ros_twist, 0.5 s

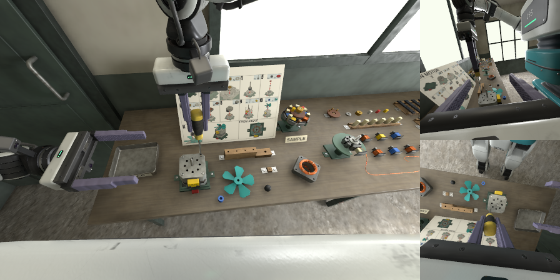R 406 27 1058, 0 0 -100, -9 100 0, 28. L 330 175 1038, 8 -100 -5, -100 -8 0, 112. Base. Head -1 54. Camera 143 -1 1354, 59 -1 -81, -2 -100 0

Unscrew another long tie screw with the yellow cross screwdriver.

right_twist: {linear: {x: 0.001, y: 0.002, z: -0.014}, angular: {x: 0.00, y: 0.00, z: -0.96}}
right_gripper: {position: 0.000}
left_twist: {linear: {x: 0.000, y: 0.000, z: 0.000}, angular: {x: 0.00, y: 0.00, z: 0.00}}
left_gripper: {position: 0.112}
cmd_vel: {linear: {x: 0.000, y: 0.000}, angular: {z: 0.000}}
head: {pan: 0.00, tilt: 0.00}
